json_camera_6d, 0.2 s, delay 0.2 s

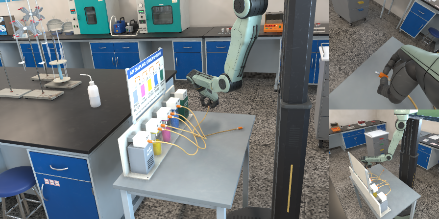R 287 -13 2053, -5 79 61, 99 13 -8, 0, tips 22 42 128, 25 68 131, 8 54 76, -14 51 67. Base. Camera 895, -9 -92 -39
{"arm": {"position": [0.287, -0.013, 2.053], "rotation": [0.146, -0.600, 0.786, 0.988, 0.131, -0.083], "gripper": 0.000, "thumb": [0.022, 0.042, 0.128], "index": [0.025, 0.068, 0.131], "middle": [0.008, 0.054, 0.076], "ring": [-0.014, 0.051, 0.067]}, "base": [0.000, 0.000, 0.000]}

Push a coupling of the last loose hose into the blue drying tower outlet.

{"arm": {"position": [0.255, -0.070, 2.004], "rotation": [-0.121, -0.571, 0.812, 0.980, 0.063, 0.190], "gripper": 0.000, "thumb": [0.025, 0.063, 0.116], "index": [0.029, 0.048, 0.117], "middle": [0.008, 0.054, 0.076], "ring": [-0.014, 0.051, 0.068]}, "base": [0.000, 0.000, 0.000]}
